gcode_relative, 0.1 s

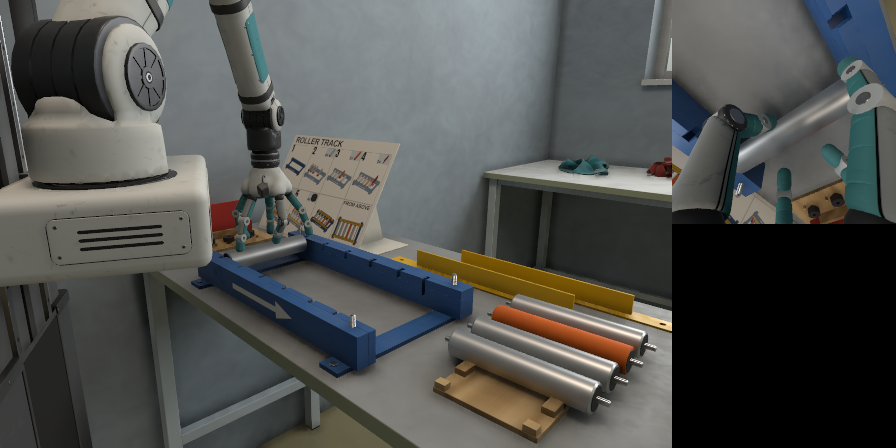R 284 440 89, 0 1 -100, -43 90 1, 72, tips 0 -26 146, 86 -28 146, 31 43 147, -31 43 147, -86 -28 146. Base. Camera 167 -577 378, 25 93 -26, 97 -26 -2

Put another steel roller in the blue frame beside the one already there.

G91 G1 X5.7 Y-13.1 Z7.0 A0.1 B0.0 C-2.3 S72.4
